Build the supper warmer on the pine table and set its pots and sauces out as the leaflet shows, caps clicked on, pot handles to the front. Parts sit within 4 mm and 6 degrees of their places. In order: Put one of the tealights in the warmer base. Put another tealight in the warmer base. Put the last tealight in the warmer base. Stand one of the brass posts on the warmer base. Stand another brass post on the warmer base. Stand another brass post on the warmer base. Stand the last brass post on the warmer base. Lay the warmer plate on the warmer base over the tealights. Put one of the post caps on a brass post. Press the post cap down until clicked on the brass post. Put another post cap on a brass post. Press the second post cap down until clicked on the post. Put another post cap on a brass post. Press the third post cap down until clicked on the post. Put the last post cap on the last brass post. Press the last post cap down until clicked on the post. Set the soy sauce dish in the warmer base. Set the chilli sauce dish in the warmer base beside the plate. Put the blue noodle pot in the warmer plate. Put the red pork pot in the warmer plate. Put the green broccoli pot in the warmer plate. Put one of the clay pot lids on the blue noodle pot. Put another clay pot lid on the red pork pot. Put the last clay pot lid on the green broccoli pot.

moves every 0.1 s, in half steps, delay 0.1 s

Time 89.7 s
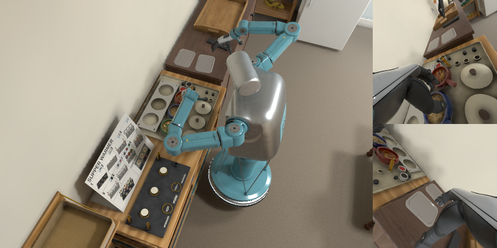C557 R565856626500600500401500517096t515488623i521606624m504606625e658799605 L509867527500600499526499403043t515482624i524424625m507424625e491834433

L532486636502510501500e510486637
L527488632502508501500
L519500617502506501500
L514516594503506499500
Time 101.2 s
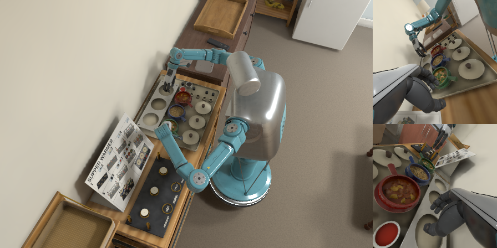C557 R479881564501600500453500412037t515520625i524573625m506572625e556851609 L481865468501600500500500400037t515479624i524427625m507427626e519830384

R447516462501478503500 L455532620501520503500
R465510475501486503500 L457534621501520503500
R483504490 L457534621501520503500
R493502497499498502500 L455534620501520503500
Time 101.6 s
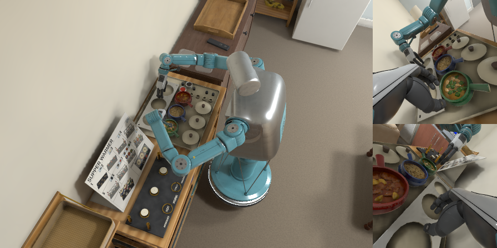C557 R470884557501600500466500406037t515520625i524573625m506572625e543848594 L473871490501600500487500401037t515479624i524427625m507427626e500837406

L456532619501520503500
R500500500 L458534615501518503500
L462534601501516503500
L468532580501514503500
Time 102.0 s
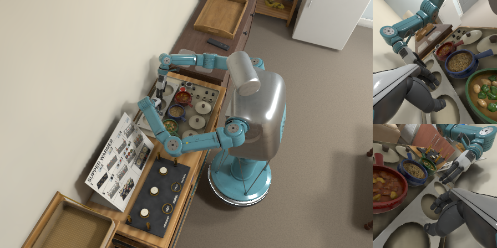C557 R469885556500600500467500406037t515520625i524573625m506572625e542847594 L463878518501600500472500404037t515479624i524427625m507427626e491841434

L478532552501508503500
L488530525501504503500
L494520508
hold
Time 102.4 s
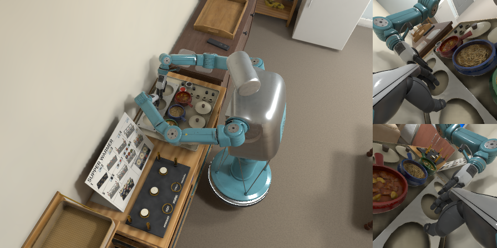C557 R469885556500600500467500406037t515520625i524573625m506572625e542847594 L459884528500600500466500406037t515479624i524427625m507427626e491841451

L498502499500500500500
hold
L498500499
hold
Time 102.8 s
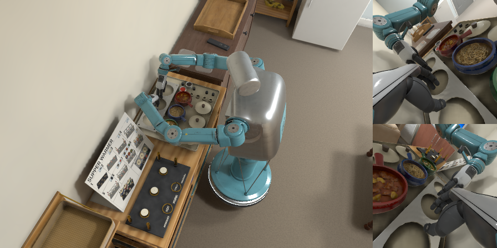C557 R469885556500600500467500406037t515520625i524573625m506572625e542847594 L459884527500600500466500406037t515479624i524427625m507427626e491842451

R500502500 L499502502
R501506503 L499506502e500494500
R501514503 L499514502
R501522503 L498522499
R500528500 L500530500
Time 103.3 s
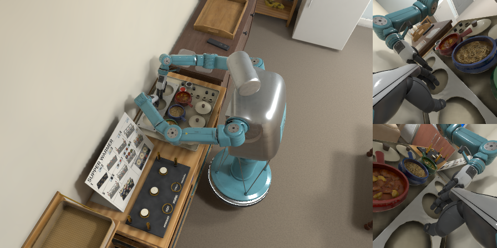C557 R469887557500600500467500406037t515520625i524573625m506572625e543848594 L458886528500600500466500406037t515479624i524427625m507427626e491841451

R500530500 L500530500
R500526500 L500524500
R500518500 L500518500
R498508499 L500510500
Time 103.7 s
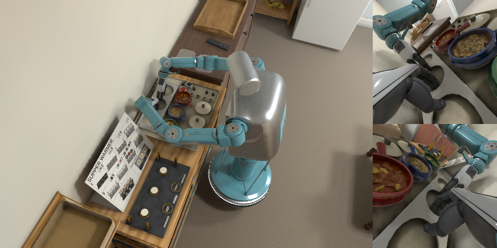C557 R469892557500600500467500406037t515520625i524573625m506572625e543850593 L458892528500600500466500406037t515479624i524427625m507427626e492844452

hold
R500500500 L500500500
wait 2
Rt500506500i500495500m500495500 Lt500494500i500505500m500506500
hold
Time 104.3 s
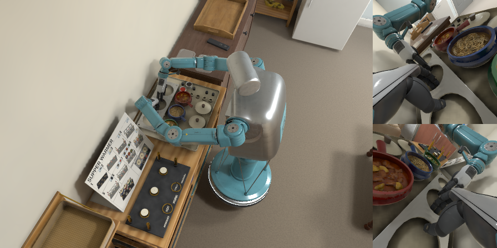C557 R469893557500600500467500406037t515520625i524573625m506572625e543851593 L458893528500600500466500406037t515479624i524427625m507427626e492845452

Rt500506500i500495500m500495500 Lt500494500
Rt500505500i500495500m500495500 Lt500495500i500505500m500506500
Rt500505500i500495500m500495500 Lt500496500i500505500m500506500
Rt500500499i500495500m500495500 Lt500501500i500505500m500501500
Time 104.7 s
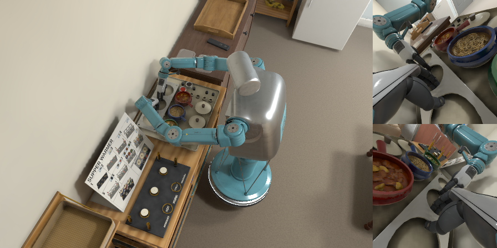C557 R469893557500600500467500406025t515527625i524567625m506567625e543851593 L458893528500600500466500406025t515473625i524432625m507433626e492845452

Rt500504499i500498499m500498499 Lt500497499i500501500m500503499
Rt501512496i499495498m500495497 Lt501489497i499504499m499506497
Rt502520494i499492497m500492496 Lt502481495i499507498m499510496
Rt502521493i499491497m500491496 Lt502480494i499509497m499511496
Rt502519494 Lt502480494i499509497
Lm499511496
hold
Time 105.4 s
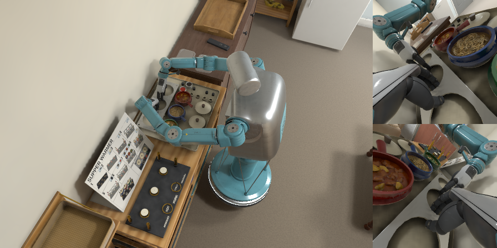C557 R469893557500600500467500406021t515529624i524565625m507565625e543851593 L458893528500600500466500406021t515471624i524435625m506435626e492845452

hold
R500488500 L500488500
R500472500 L500472500
R500448500 L500448500
R503432497 L503430499
R515416491e500464520 L513416491
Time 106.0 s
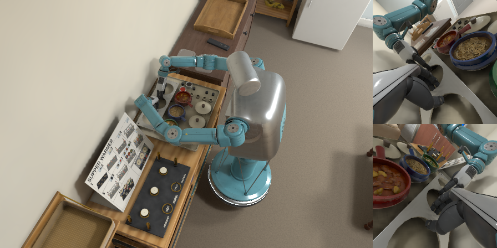C557 R469888557500600500467500406021t515529624i524565625m507565625e543849593 L458888528500600500466500406021t515471624i524435625m506435626e492843452

R531412481 L531414481
R558434465 L556434464e494480431
R576464449 L576464449e500496410
R582486432 L582486432e509508399
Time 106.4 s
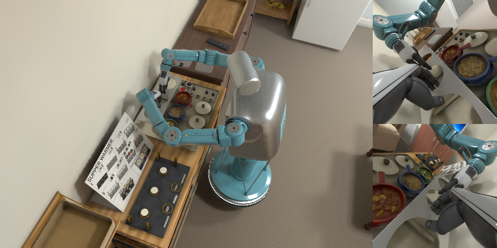C557 R475872553499600500467500406021t515529624i524565625m507565625e545844599 L465871524500600500466500406021t515471624i524435625m506435626e490837443

R573492419 L573492419e517510397
R554494406499500497500 L554492406e526504397
R534494397 L537494396e532500398
R519492392 L520492390e539496401
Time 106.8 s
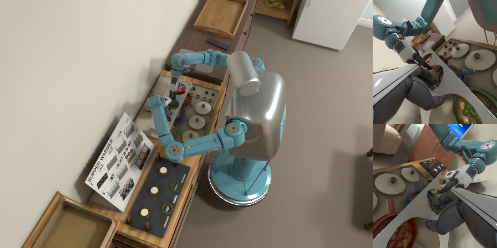C557 R490869537500600500466500406021t515529624i524565625m507565625e548848601 L479869508499600500466500406021t515471624i524435625m506435626e494838422

R509490390 L509494390e543492407
R500490390 L500492390e547488414
R496492390 L497492388e550486420
R494490389 L492490388e555484424
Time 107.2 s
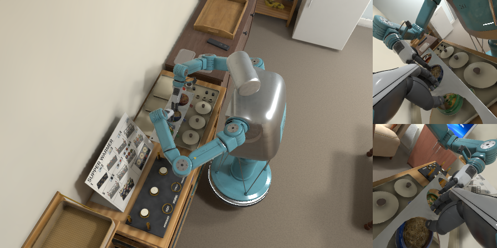C557 R493868515500600500466500406021t515529624i524565625m507565625e540847589 L482868486499600500466500406021t515471624i524436625m506436626e503836403

R494490394 L492490393e552478436
R495490405e473466435 L491492405
R494492422e478452452 L492494421
R495494445e484454468 L496496443
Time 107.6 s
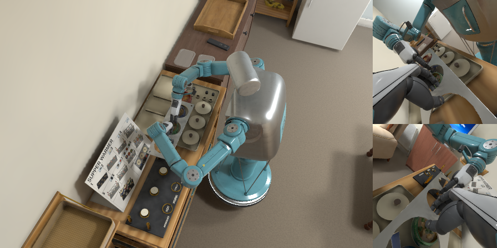C557 R492866493501600500467501406021t516529624i524565625m507565625e533843573 L481866464500600500466500406021t515471624i524436625m506435626e514832389

R497496463e490466480 L496498461
R498498481e495480491 L498498481
L499498493
hold
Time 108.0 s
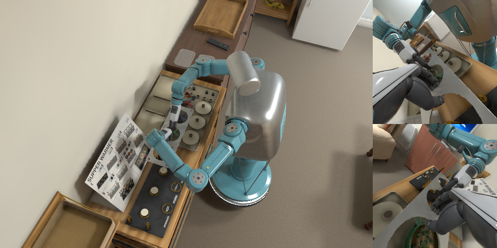C557 R491865484500600500467500406021t515529624i524565625m507565625e531835568 L480865455500600500466500406021t515471624i524436625m506436626e518831385

hold
B499503500
B498510500
B495521500
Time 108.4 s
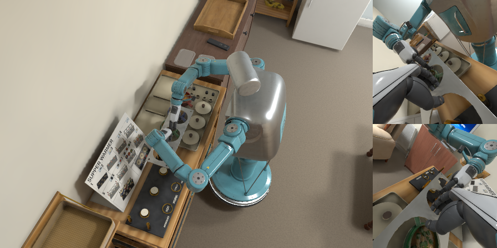C557 R491866483500600500466500406021t515529624i524565625m507565625e531835568 L480865454500600500466500406021t515471624i524435625m506435626e518831384

B492533500
B490543500
B488551500
B487557500
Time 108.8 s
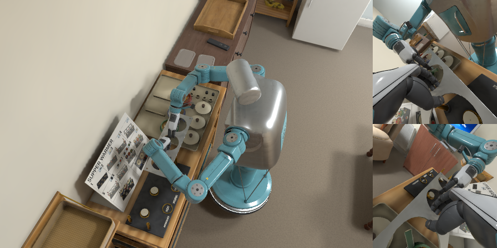C557 R489865468500600500467500406021t515529624i524565625m507565625e529835554 L479865438500600500466500406021t515471624i524436625m506435626e517831371

B486561500
B486563500
B485563500
B486561500
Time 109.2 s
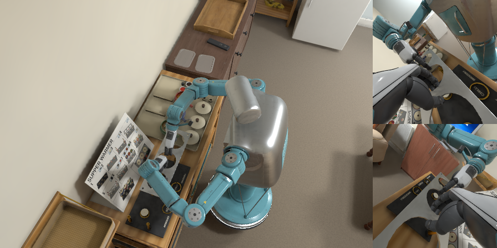C557 R486866440500600500467500406021t515529624i524565625m507565625e526835528 L475865411500600500466500406021t515471624i524436625m506435626e514831344

R502498501 B487557500
B488551500
B490543500
B493533500
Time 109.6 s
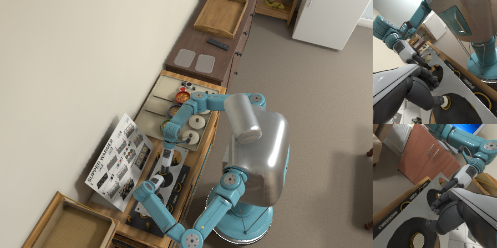C557 R483866415500600500467500406021t515529624i524565625m507565625e523835502 L473865386500600500466500406021t515471624i524436625m506435626e511831318

Lt501480494i498509498m500511496 B495522500
B497511500
hold
hold
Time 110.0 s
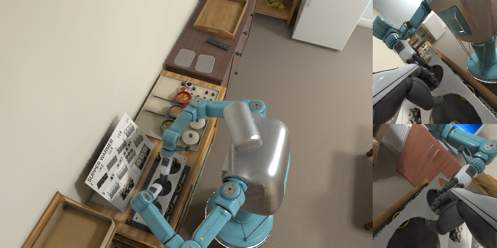C557 R483866406500600500467500406021t516529624i524565625m507565625e522835491 L472865377500600500466500406021t514471624i523435626m506435626e509831307

hold
hold
R500498500 L500498500
R494500504 L494498504
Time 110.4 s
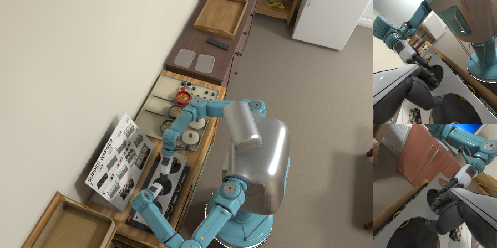C557 R483866407500600500467500406021t516529624i524565625m507565625e522835491 L472865378500600500466500406021t514471624i523435626m506435626e509831308

R483500508e499488502 L483500508
R467502514e497478501 L467502514
R456504519e496474498 L457504517
R456514519e497480497 L456514519
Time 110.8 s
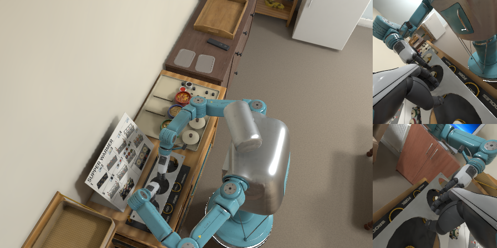C557 R478866409500600500467500406021t515529624i524565625m507565625e522833491 L467866380500600500466500406021t514471624i523435626m506435626e507832310

R461522517e498486495 L461524517
R475524511e499494497 L478526510500498500500
R489520504e500496500 L491520505
R497510501500498500500 L497512501
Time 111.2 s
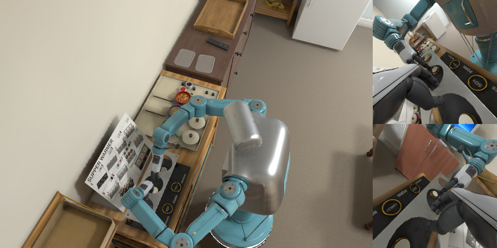C557 R471871412501600500467500406021t515529624i524565625m507565625e522830490 L460870382501600500467500406021t514471624i523435626m506435626e501834316

L500502500
R502500501500500500500
hold
hold
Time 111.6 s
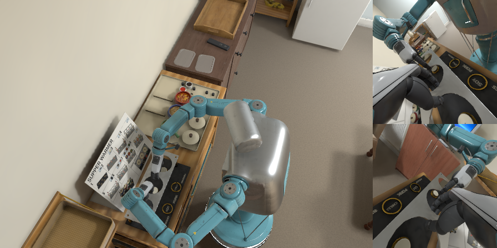C557 R471872412500600500467500405021t516529624i524565625m507565625e522830490 L460871383500600500467500406021t514471624i523435626m506435626e501835316

R500498500
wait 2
R501500503e500490504 L501500503
R501502503e501486507 L501504503
R501506503e500490504 L502506501
R500508500e500498500 L500508500
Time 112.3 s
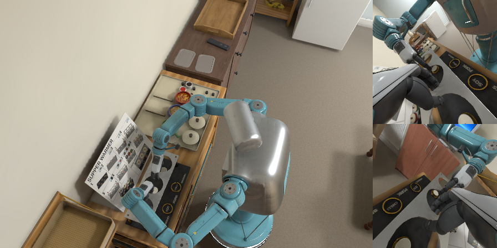C557 R471872412500600500467500406021t515529624i524565625m507565625e522829491 L460872383500600500467500406021t514471624i523435626m506435626e501835316

R500510500e500502500 L500510500
R502510501 L500510500
R502510501 L500510500
R500508500 L500508500
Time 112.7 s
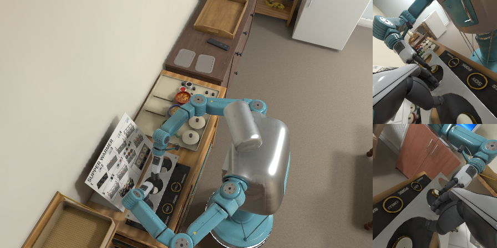C557 R471874412500600500467500406021t515529624i524565625m507565625e522829491 L460874383501600500467500406021t514471624i523435626m506435626e502836316

R500510500 L500508500
R500510500 L500510500
R500508500 L500510500
R500504500
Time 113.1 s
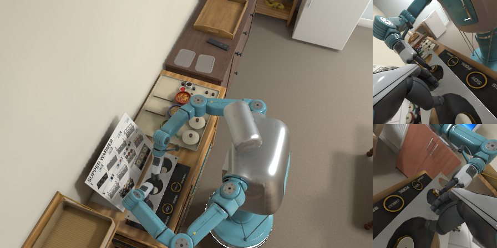C557 R471876412500600500467500406021t516529624i524565625m507565625e522830491 L460876383500600500467500406021t514471624i523435626m506435626e502836315

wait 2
Rt501509498i499495499m500495499 Lt501490498i499505499m500506498
R500500500t500501500i500500501m500499500 L500500500t500501500i500501500m500501500
Rt500499500i500501500m500501500 Li500499500m500499500
R500498500t500498500i500502500m500502500 L501498498t500501500i500498500m500498500
R500496500i500502499m500502499 L501496498t500501500i500497500m500498500
R500492500t500498500i500503500m500503500 L500492500t500502500i500497500m500497500
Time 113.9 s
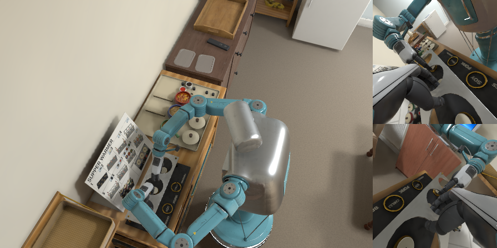C557 R471876412500600500467500406024t515527624i524567625m507566625e522830491 L460876383500600500467500406025t514473625i523434626m506434626e502836315

R500486500t500494500i500506500m500506500 L500486500t501507500i500493500m500492499
R500482500i500505500 L500482500m500494499
R500474500 L500474500i500496500
R503470503 L501468503
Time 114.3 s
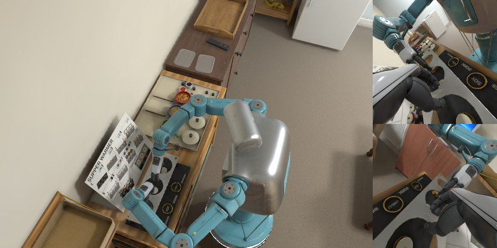C557 R471874412500600500467500406034t515522624i524572625m507572625e522829491 L461874383500600500467500406036t515478625i523428626m506427626e502836315

R510468520500506500500 L509462513
R520470542500512500500 L521460530500498500500
R536476574500520500500e524474591 L542468561
R551486599500528500500e539474615 L559484587500496500500
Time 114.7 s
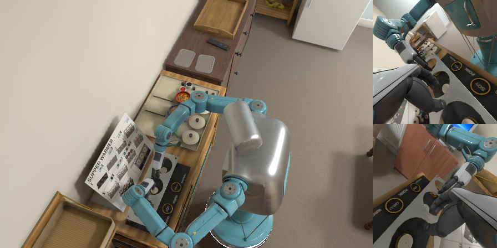C557 R473868416500600500463500407037t515521624i524573625m507573625e522826497 L462866386500600500468500405039t515480625i523426626m506426625e501834316

R559490615500532500500e557478625 L571498603500496500500
R562492619501534498500e569484622 L576502608500496500500
R563490622501534498500e580486614 L579502609500496500500
R564492624501536498500e590488606 L579502611503494499500
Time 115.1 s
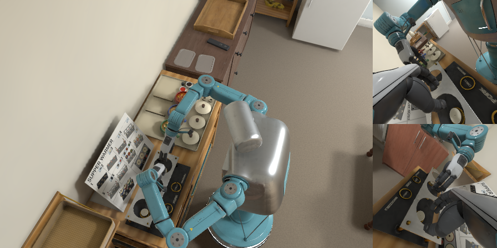C557 R484865439499600500444499417037t515521624i524573625m507573625e533821522 L476865406500600499470499405039t515480625i523426626m506426625e496835322

R564490624501536498500e600490597 L579502611503494499500
R564490624501534498500e610494586 L579502611e460500587
R564490624501534498500e620498578 L577502610500496500500
R564490624501536498500e628500566 L577502610500494500500
